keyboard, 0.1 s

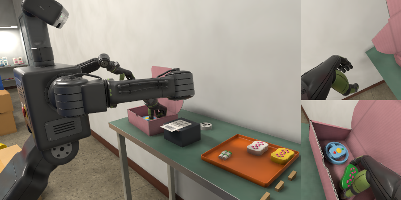R -2 414 1061, 1 100 0, 45 0 89, 90, tips 15 -6 125, 24 98 127, 6 99 126, -9 41 57, -22 42 51. L -155 269 1369, 14 98 11, -77 18 -61, 50, tips 15 -15 124, 21 -79 125, 4 -80 125, -12 -80 122, -27 -82 109. Base. Camera 435, -2 26 97, 100 8 0

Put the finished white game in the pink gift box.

R> z4 thumb 0 -1 0 ring 0 0 2 little 0 0 1 L> x1
